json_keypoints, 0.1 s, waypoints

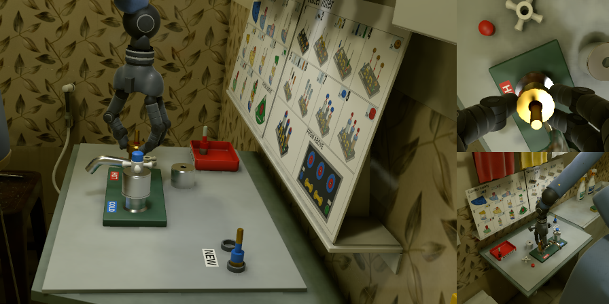R 499 68 104, -1 0 -100, 98 -18 0, 30, tips 0 -26 176, 15 27 177, -15 26 177. Camera 816 -1072 510, -9 94 -33, 99 13 10
{"arm": {"points": [499.3, 68.7, 224.3, 474.1, 72.5, 104.4, 523.3, 63.7, 104.2], "thumb": [0.0, -26.2, 175.7], "index": [15.2, 26.8, 176.9], "middle": [-15.2, 25.9, 177.2]}}

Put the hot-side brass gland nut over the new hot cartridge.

{"arm": {"points": [499.6, 68.3, 218.3, 482.7, 75.7, 98.4, 514.7, 60.4, 98.2], "thumb": [0.0, -5.0, 167.3], "index": [15.2, 9.4, 171.4], "middle": [-15.2, 7.7, 171.5]}}
